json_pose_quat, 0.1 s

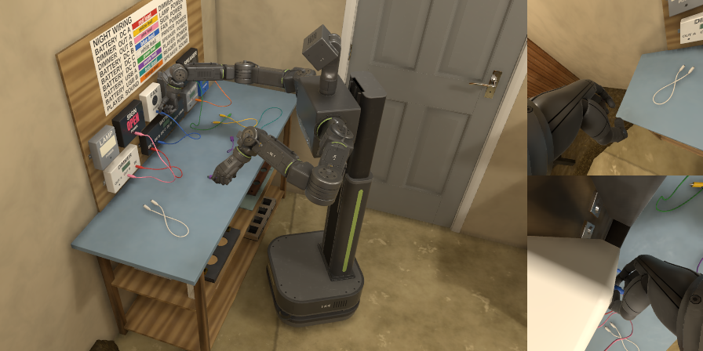R 687 -349 987, 69 55 -46, -29 -38 -88, 0, tips 10 30 89, 15 47 91, 6 38 53, -8 36 47, -18 35 42. L 471 241 1062, 5 -13 -99, -94 -35 0, 12, tips 14 -22 91, 14 -57 91, 5 -36 62, -8 -34 56, -18 -33 50. Base. Camera 601 1480 2120, -16 -75 -64, -98 19 3
{"right": {"position": [0.687, -0.349, 0.987], "rotation": [0.453, -0.791, 0.327, -0.250], "gripper": 0.000, "thumb": [0.010, 0.030, 0.089], "index": [0.015, 0.047, 0.091], "middle": [0.006, 0.038, 0.053], "ring": [-0.008, 0.036, 0.047], "little": [-0.018, 0.035, 0.042]}, "left": {"position": [0.471, 0.241, 1.062], "rotation": [0.040, 0.818, -0.571, 0.057], "gripper": 0.012, "thumb": [0.014, -0.022, 0.091], "index": [0.014, -0.057, 0.091], "middle": [0.005, -0.036, 0.062], "ring": [-0.008, -0.034, 0.056], "little": [-0.018, -0.033, 0.050]}, "base": [0.000, 0.000, 0.000]}

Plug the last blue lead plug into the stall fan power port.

{"right": {"position": [0.688, -0.349, 0.987], "rotation": [0.453, -0.791, 0.325, -0.252], "thumb": [0.017, 0.052, 0.075], "index": [0.021, 0.026, 0.074], "little": [-0.018, 0.035, 0.043]}, "left": {"position": [0.472, 0.240, 1.062], "rotation": [0.040, 0.818, -0.571, 0.056]}}
